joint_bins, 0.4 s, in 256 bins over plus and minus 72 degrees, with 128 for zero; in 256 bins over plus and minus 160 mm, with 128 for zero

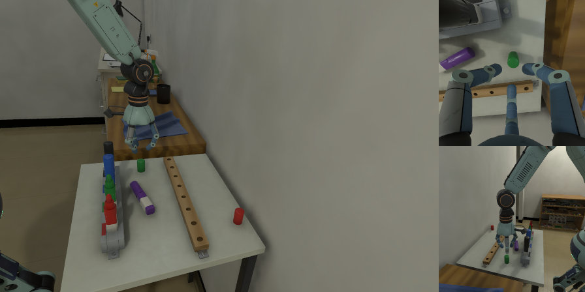R joints -21 31 108 -5 36 -26, 433 172 99, 0 -1 -100, 63 78 -1, 38, tips 0 -27 146, 24 14 147, -23 13 147. Torso joints 289. Base. Camera 375 -611 519, 36 81 -46, 93 -35 11

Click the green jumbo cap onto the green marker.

128 134 127 128 122 128 68 128 128 128 128 128 128 128 128 128 128 128 128 128
